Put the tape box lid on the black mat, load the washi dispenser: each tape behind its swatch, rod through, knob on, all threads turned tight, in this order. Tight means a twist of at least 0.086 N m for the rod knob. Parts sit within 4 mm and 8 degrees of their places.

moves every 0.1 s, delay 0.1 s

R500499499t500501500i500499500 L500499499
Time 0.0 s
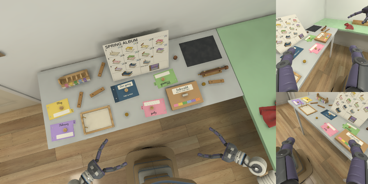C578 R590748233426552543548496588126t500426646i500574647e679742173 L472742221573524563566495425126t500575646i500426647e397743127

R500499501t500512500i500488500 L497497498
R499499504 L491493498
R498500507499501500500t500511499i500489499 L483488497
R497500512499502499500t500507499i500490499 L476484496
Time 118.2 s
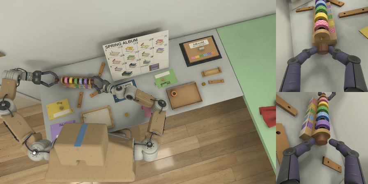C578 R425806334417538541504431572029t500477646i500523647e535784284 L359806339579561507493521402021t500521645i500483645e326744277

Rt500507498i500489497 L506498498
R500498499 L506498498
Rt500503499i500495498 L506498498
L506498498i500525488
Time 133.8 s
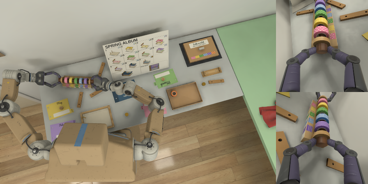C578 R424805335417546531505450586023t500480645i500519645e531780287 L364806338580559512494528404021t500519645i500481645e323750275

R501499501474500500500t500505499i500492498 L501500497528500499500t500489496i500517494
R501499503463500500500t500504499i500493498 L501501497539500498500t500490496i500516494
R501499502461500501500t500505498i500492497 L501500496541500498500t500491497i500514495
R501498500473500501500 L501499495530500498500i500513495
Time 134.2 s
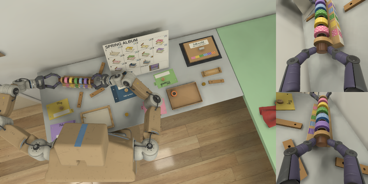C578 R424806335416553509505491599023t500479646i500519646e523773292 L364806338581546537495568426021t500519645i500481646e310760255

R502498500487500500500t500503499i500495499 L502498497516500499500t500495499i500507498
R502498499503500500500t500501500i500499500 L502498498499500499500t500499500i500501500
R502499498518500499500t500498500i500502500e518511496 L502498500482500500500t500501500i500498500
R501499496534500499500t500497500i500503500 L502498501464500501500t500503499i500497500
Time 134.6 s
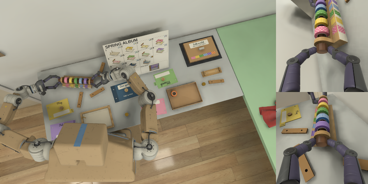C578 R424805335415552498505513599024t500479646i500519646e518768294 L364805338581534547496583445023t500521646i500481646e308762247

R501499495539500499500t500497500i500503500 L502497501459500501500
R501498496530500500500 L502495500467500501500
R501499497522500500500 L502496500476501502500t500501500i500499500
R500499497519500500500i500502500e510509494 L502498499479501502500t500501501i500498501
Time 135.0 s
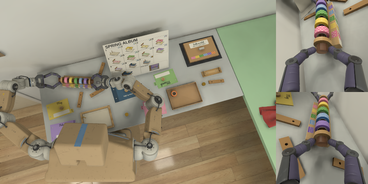C578 R424805335416550523505466594030t500476646i500522646e529777289 L364806338581554524496546411029t500523645i500478646e315756265

R501499498519500500500 L503498500479501501500t500501501e542474546
R501499498518500500500t500501500i500499500 L503497501481500501500t500497501i500503501
R502500498516500500500t500509497i500487496 L501496501484499502500t500499500i500502500
R501499498510500500500t500505500i500496500 L501497499489500502500t500491497i500515495
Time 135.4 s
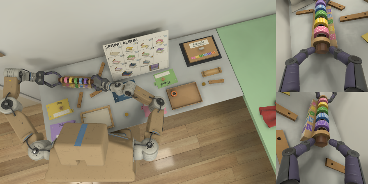C578 R424805335417543536504441580032t500475646i500524646e533782287 L365806339580560506494517402030t500524646i500477647e331747282

R500499499499500500500t500503500i500497500 L501498497501500501500t500497499i500504498
R500498499489500501500t500511497i500485495 L502500496512500500500t500491498i500513496e480507485
R500497500483500501500t500519492i500473488 L502501495517501499500t500486496i500518493e465514471
R501497500481500501500t500517493i500476490 L501500495520501499500t500486495i500520492e460520462
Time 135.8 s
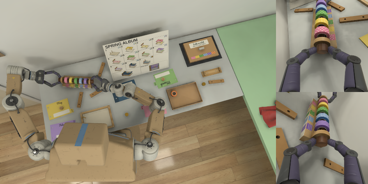C578 R424806335417542536504440580024t500479646i500519646e533782286 L365805339579561505495516401023t500521645i500481646e332746283

R501498500480500500500t500514495i500481493 L500499496521500500500t500489496i500518493
R502498501480500500500t500507498i500491497 L501498497521499500500t500492497i500516495
R502498501475500501500t500505499i500493499 L501500497527499499500t500493497i500514495
R502499502465500501500i500494499 L501501496539500498500i500513496
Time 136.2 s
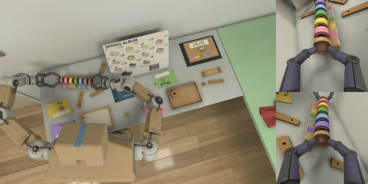C578 R424805335416550523505466594022t500480645i500518645e529777289 L364805338580556523494545411022t500519645i500481646e316755266

R501499502463500500500t500505499 L500501495541500498500i500512496
R500499501472500500500i500494498 L500500496530500498500
R501499500486500500500t500502499i500497499 L501498497515500498500t500496499i500507498
R501499499502500500500t500500499i500499500 L501498498498500499500t500499500i500501500
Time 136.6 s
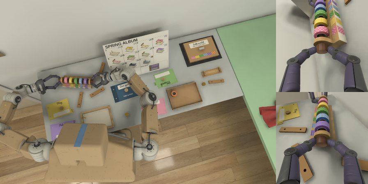C578 R424805335415552497505514599023t500480646i500519646e517768294 L364806338582535546496583444022t500520645i500481646e308763248

R501499497519500499500t500498500i500502500 L502498500482500500500t500502500i500498500
R501499496535500499500t500496500i500504500e531523491 L502498502465500501500t500503500i500497500
R501498496538500500500t500497500e530522490 L501497501460500502500
R502499496529500500500 L502495500468500502500
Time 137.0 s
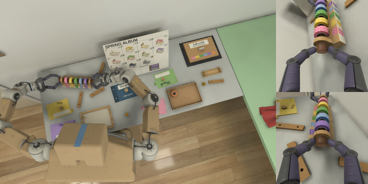C578 R424805335416553511505488599028t500477646i500521646e524773292 L364806338581545536496567426026t500522645i500479646e311761255

R501499496521500500500 L503496499477501502500i500498500
R500499497518500500500i500501500 L503497499480501501500t500501500i500498500
R501499498518500500500 L503498499480500501500
R501499498518500500500t500504500i500496500 L503498501481500502500t500499500i500501500e543476541
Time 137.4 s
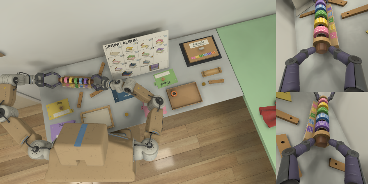C578 R424805335417547529504453588032t500475646i500524646e531779288 L364806338580557515495532406030t500524646i500477646e322752273

R501500497517500500500 L501496501483500502500t500493498i500511497
R501499498512500500500t500504500 L500496500488500502500t500496500i500504500
R501499498501500500500t500506498i500491497 L501498498499500501500t500492498i500512497
R501498500490501501500t500513495i500482493 L502500496510500499500t500484494i500522491
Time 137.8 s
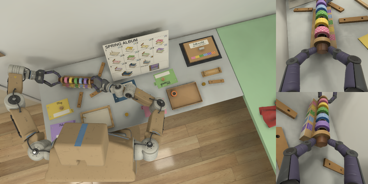C578 R424806334417540539504434575026t500478646i500521646e534784285 L364805339579561501494508400024t500521645i500481645e337745286

R500497500484501501500t500516494i500478491 L502501494516501499500t500480492i500528487e468514475
R500497500482500500500t500514495i500480492 L501500495519501500500t500484493i500524489e460519464
R501498500482499500500 L500498496519500500500t500486495i500523491e465520461
R501498501482500501500t500513496i500481493 L501498496520499500500t500487496i500521492e471522463
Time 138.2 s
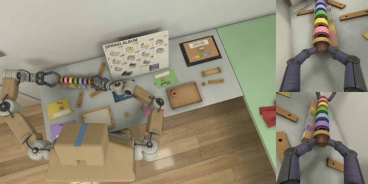C578 R424805335417546531505450587022t500480645i500519645e531780287 L365806338580559512494529404021t500519645i500481645e324750276

R502498501481500501500t500512496i500482494 L502499497521499499500t500489496i500518493e477520466
R502498502471500501500i500483494 L501501497531500498500i500517494
R501499502461500501500t500511496i500484494 L501502496542500498500t500490497i500515495
R500498501465500500500t500510496i500486495 L501500495537500498500t500491497i500514495
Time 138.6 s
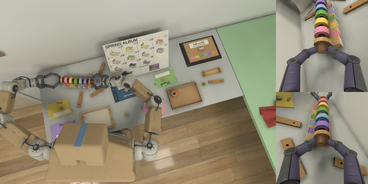C578 R424805335416552514505482598022t500480645i500519646e526775291 L364806338581549532495560420021t500519645i500481646e312759258

R501498500479500500500t500508497i500489496 L501499496523500498500t500493498i500511497
R502499500495500500500t500503499i500496499 L502498498507500499500t500497499i500505499
R501499498510500499500t500499500i500501500 L502497499491500500500t500501500i500499500
R501499497527500499500t500497500i500503500e525518494 L502498501473500501500t500503500i500497500
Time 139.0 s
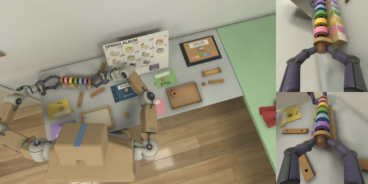C578 R424805335415552496505516599023t500480645i500519646e517768294 L364806338582533547496584446022t500520646i500481646e308763247

R501499496540500499500t500497500 L502498502459500501500
R502498495534500500500 L502496501463500502500
R501498496524500500500t500499500i500502500 L502494499473500502500i500499500
R500499497519500500500t500499500 L502497498479501501500t500501500i500499500
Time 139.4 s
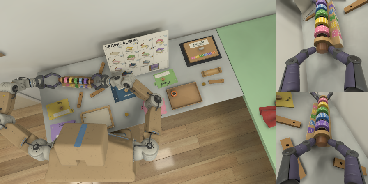C578 R424805335416551520505470595029t500476646i500522646e528776290 L364806338581553527495551414028t500523646i500478646e314758263

R501499497518500500500i500502501 L503499499480501501500i500498500
R502500498517500500500 L503498500481500501500t500501500e543476544
R501500498516500500500t500504501i500497501 L502496501482500502500t500499500i500503500
R501499498516500500500i500496500 L501495501484500502500t500490497i500515495
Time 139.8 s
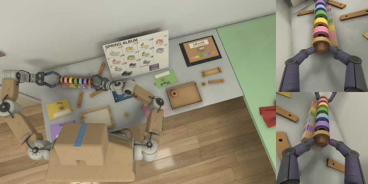C578 R424805335417544533504445583032t500476646i500524646e532782287 L365806338580559509494523403031t500524646i500476646e328749280

Rt500500501i500499500 L501496500491500502500t500497500i500503500
R500498499497501500500t500505498i500491498 L501499497503500500500t500494498i500509497
R500498500488501501500t500507497i500489497 L502500495512500499500t500487495i500519493e476508483
R501498500484500501500t500509497i500488496 L502501494516500500500t500484494i500523490e463516470
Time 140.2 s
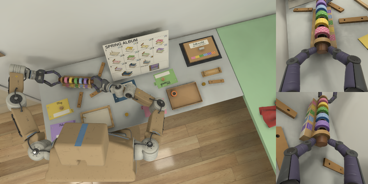C578 R424806334417541538504436577026t500478646i500521646e533784285 L364805339579561502494512401024t500521645i500480646e336746286

R501498500482500500500i500490497 L501499495519500500500i500523491e460521463
R501498500482500500500t500505499i500494498 L500498496520500500500i500522491e465521461
R501498500482500501500t500503499i500496499 L500498497520500500500t500487496i500521492
R502498501479500501500 L501500497522500499500i500520492
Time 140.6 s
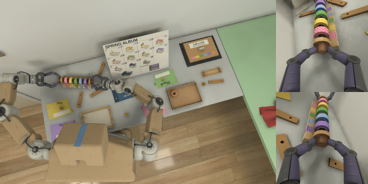C578 R424805335417548527505458590023t500480646i500519646e530779288 L364805338580557518494537407021t500519645i500482645e319753270

R501499502469499501500 L501501497533500498500t500488496i500519493
R501499502461499501500 L501501495542500498500t500489496i500517494
R501498501468500500500 L501500495535499498500t500490496i500516494
R501497500481500500500 L501499496522500498500t500491497i500515495
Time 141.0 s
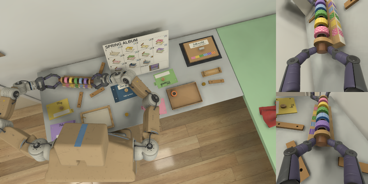C578 R424806335415553504505501600024t500479646i500519646e521772292 L364806338581542541495575434021t500520645i500481646e309762251

R501498500491500500500 L501499498510500499500i500514495
Lt500492497i500513495
hold
Rt500504499i500494498 Li500512496
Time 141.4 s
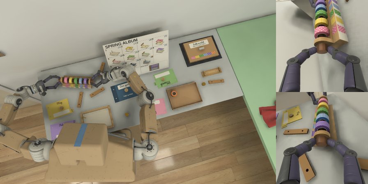C578 R424805335415552494505520598024t500479646i500519646e514766294 L364805338581532549497586450022t500520645i500481646e308764246

hold
R501499498
hold
Rt500505499i500493498
R501498497
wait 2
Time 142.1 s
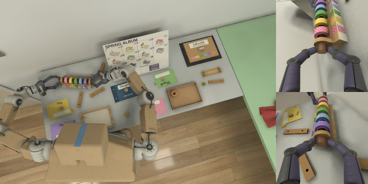C578 R424805335415552494505519598024t500479646i500519646e515767294 L364806338582531549497586450022t500520645i500481646e308764246

R501499498501500500500t500503499i500496499 Li500511496
R501499498507500500500t500501500i500498500 L501498499494500500500t500496499i500506498
R501499497515500500500t500499500i500501500e517511497 L500497500485500500500t500501500i500499500
R501499496528500500500t500498500i500502500 L500497502470500501500t500503500i500498500
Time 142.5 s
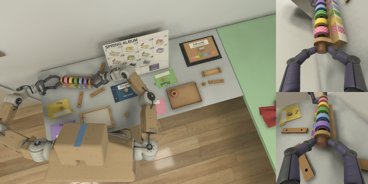C578 R424805335415553498505512599025t500479646i500520647e516768294 L364806338582535546497583444023t500520645i500481646e308764247

R501498496538500499500t500496500i500504500 L501497503459501502500t500503500i500497500
R501498496534500500500 L502495501463501502500
R501499496523500500500 L503494500474500502500i500498500
R501499496519500500500 L502497499479501502500
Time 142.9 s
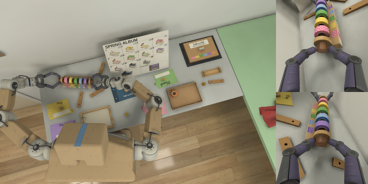C578 R424806335416550523505465594032t500475646i500523647e528777290 L364806339581554523495545411029t500524646i500478646e315758264

R501499497518500500500i500501500 L503498499481501501500t500501500i500498500e538475544
R501499498518500500500t500503500i500497500 L503497501481500502500t500499501i500501501
R501499498517500500500t500505498i500493498e507508494 L501497501482500502500t500497499i500505499
R501500498515500500500t500502500i500499500 L500495501485500502500t500499500i500500501
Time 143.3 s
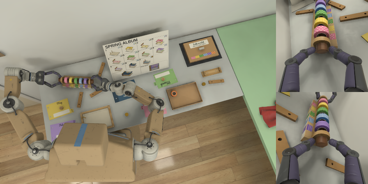C578 R424805334417543536504441581031t500476646i500523647e532782286 L364805339580560506494517402030t500524646i500477646e331748282

R500499498506500500500t500506499i500492498 L501497498494500501500t500495498i500507498
R501498499494500500500t500513496i500482494 L502500496507500500500t500486496i500519493e488503492
R500498500486500501500t500516494i500478491 L502501495515500499500t500478491i500531485e471510478
R500498500482500501500t500513495i500482493 L501500495518500500500t500482493i500524489e461518467
